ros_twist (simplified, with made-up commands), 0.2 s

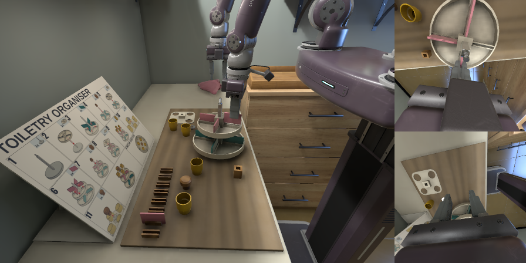R 389 -308 208, 0 0 -100, -100 0 0, 42. L 343 -60 154, 0 0 -100, -29 -96 0, 3. Base. Camera 437 529 449, 5 -85 -52, -100 -4 -2

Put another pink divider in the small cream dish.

right_twist: {linear: {x: 0.000, y: 0.000, z: 0.000}, angular: {x: 0.00, y: 0.00, z: 0.00}}
right_gripper: {position: 0.042}
left_twist: {linear: {x: 0.000, y: -0.002, z: -0.037}, angular: {x: 0.00, y: 0.00, z: 0.00}}
left_gripper: {position: 0.000}
cmd_vel: {linear: {x: 0.000, y: 0.000}, angular: {z: 0.00}}
